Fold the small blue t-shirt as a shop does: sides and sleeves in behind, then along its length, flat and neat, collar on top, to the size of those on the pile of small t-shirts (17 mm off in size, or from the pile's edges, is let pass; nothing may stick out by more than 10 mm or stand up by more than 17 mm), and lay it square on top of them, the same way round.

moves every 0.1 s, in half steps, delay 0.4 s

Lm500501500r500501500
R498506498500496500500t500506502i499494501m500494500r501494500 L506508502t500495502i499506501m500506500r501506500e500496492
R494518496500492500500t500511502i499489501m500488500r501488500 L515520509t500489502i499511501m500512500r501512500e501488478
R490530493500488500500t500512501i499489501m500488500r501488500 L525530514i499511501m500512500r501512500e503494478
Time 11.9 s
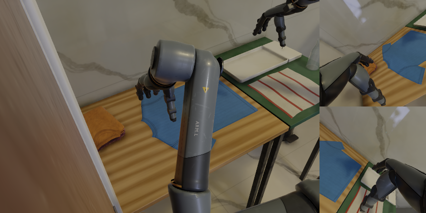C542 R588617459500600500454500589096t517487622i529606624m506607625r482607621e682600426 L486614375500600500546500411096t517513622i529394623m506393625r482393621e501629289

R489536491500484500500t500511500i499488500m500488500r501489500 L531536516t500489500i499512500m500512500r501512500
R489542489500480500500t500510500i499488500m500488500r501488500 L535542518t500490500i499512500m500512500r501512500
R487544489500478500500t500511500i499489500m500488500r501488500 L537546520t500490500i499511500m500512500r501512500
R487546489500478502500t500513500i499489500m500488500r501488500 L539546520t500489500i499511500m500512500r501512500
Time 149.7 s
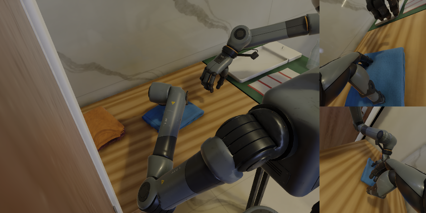C542 R539665453487599493414485452022t517527624i525566625m506566625r486567621e649607457 L493688444500600501478501402096t517509622i529392623m506393625r482393621e479662334

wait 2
Li500502501
Li500502501
Li500503501
hold
Lt500500501
hold
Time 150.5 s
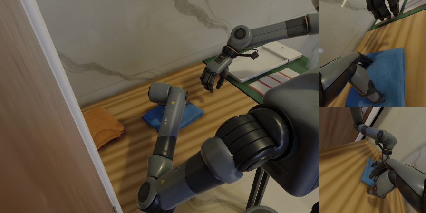C542 R539665453487599493414485452022t517527624i525566625m506566625r486567621e649607457 L493688444500600501478501402096t518508622i529393623m506393625r482393621e479662334

hold
hold
Lt499499500
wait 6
Lt500500499
Lt501500500
Li500503500
hold
Li500504501
Li499505502
Li499507502
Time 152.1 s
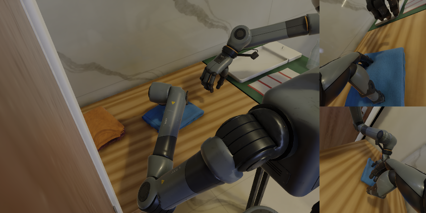C542 R539665453487599493414485452022t517527624i525566625m506566625r486567621e649607457 L493688444500600501478501402096t517508622i529394623m506393625r482393621e479662334

Li499508502
Li499508502
Li499507502
Li499507502
hold
Lt500499500i499506501
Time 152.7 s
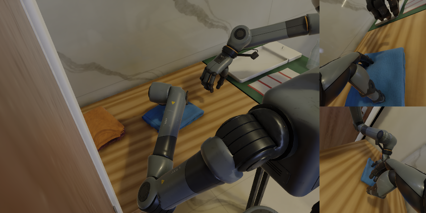C542 R539665453487599493414485452022t517527624i525566625m506566625r486567621e649607457 L493688444500600501478501402096t518508622i529400625m506393625r482393621e479662334

Lm500499500
hold
L498506498498500500500
L498506498502500500500i499505501
L498508498
L496506498500504500500
L494506500498510500500
L494506500498514500500i499505501
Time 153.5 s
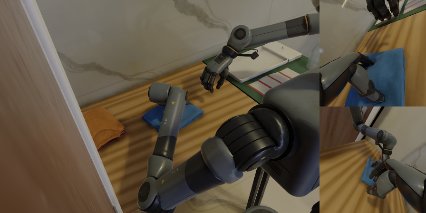C542 R539665453487599493414485452022t517527624i525566625m506566625r486567621e649607457 L493688444500600502478502403094t518508622i528403625m506393625r482393621e479662334

L492506502498516500500
L490506501498518500500t499499500
L490506501498520500500
L490506501498522500500
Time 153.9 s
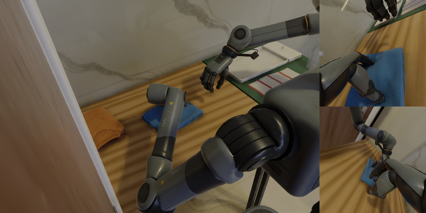C542 R539665453487599493414485452022t517527624i525566625m506566625r486567621e649607457 L493688444501600503473503404093t518508622i528403626m506393625r482393621e479661333

L490506501498522502500
L490506501498522502500
L490506501498522500500
L490506501498522500500
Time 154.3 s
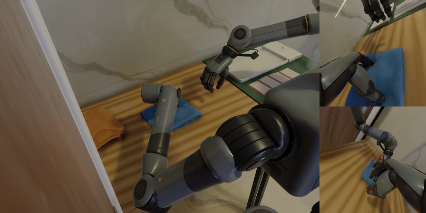C542 R539665453487599493414485452022t517527624i525566625m506566625r486567621e649607457 L491688445501600503460504408093t518508622i528403626m506393625r482393621e477659335

L490508501498520502500
L490506501498518502500
L492506500498514500500
hold
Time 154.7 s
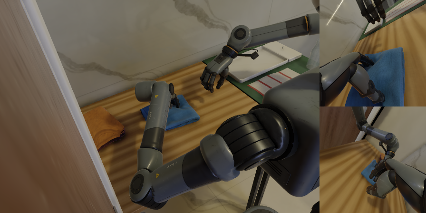C542 R539665453487599493414485452022t517527624i525566625m506566625r486567621e649607457 L489688445502600503446504416093t518508622i528403626m506393625r482393621e474656337

Li500504501
L498506498498502502500
hold
Lm500499499
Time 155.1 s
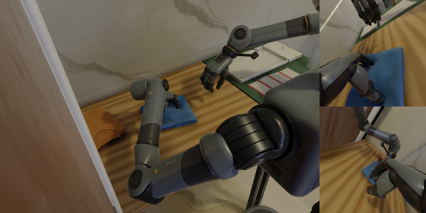C542 R539665453487599493414485452022t517527624i525566625m506566625r486567621e649607457 L488688446502600503437504423093t518508622i528403626m506393625r482393621e473655340

Li500504500
Li500503500
Lm500499500
hold
hold
